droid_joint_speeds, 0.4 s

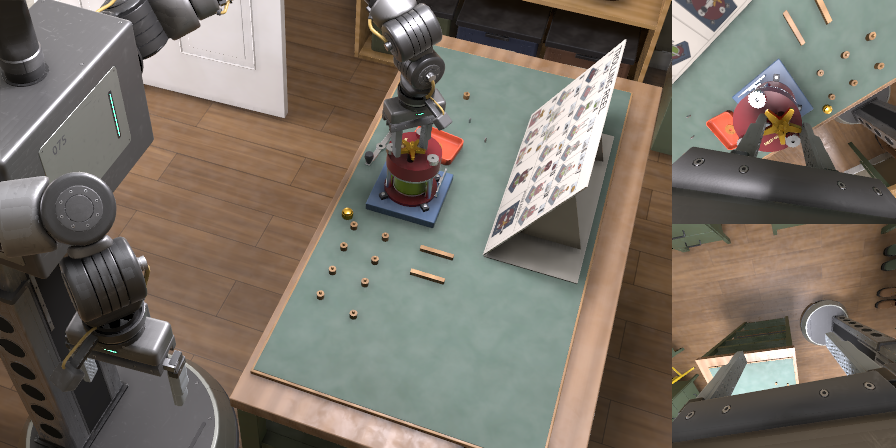R joints 158 38 -141 107 -78 46 -135, 440 -371 458, 0 0 -100, -99 -10 0, 110. L joints 113 45 -130 89 -67 16 83, 549 428 184, 0 0 -100, -75 -66 0, 47. Torso joints 846. Base. Camera 868 -813 1418, -23 61 -76, 93 37 2

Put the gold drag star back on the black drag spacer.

[0.00, 0.00, 0.00, 0.00, 0.00, 0.00, 0.00, 0.00, -0.02, 0.02, 0.05, -0.02, -0.05, -0.01, -2.14, 0.65, -0.001, 0.000, 0.000, 0.000]
